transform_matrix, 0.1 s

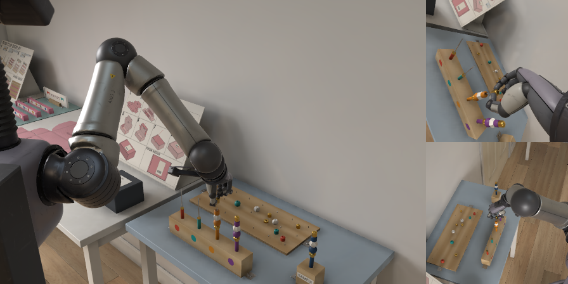R 316 -371 161, 0 0 -100, 98 -22 0, 3, tips 15 26 91, 15 47 92, 6 37 59, -8 34 52. Base. Camera -625 -527 764, 90 16 -41, 17 -99 -1
matrix: 0.221 0.975 -0.001 0.316 0.975 -0.221 0.001 -0.371 0.001 -0.001 -1.000 0.161; gripper: 0.003; thumb: 0.015 0.026 0.091; index: 0.015 0.047 0.092; middle: 0.006 0.037 0.059; ring: -0.008 0.034 0.052
base: 0.000 0.000 0.000

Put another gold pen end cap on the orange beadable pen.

matrix: 0.221 0.975 -0.002 0.316 0.975 -0.221 0.001 -0.371 0.001 -0.002 -1.000 0.157; gripper: 0.000; thumb: 0.015 0.028 0.090; index: 0.016 0.045 0.091
